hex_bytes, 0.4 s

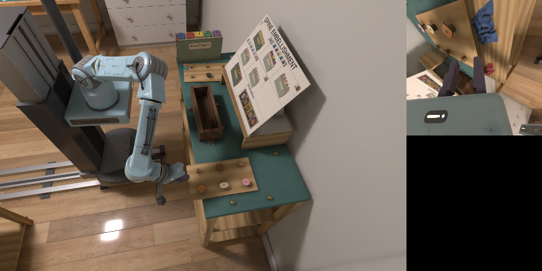R -59 827 343, 65 75 10, -74 66 -11, 28. Base. Camera 1670, 3 83 55, 100 -4 0

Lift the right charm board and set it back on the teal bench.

80B8A7889B677E97DE9B8800800800
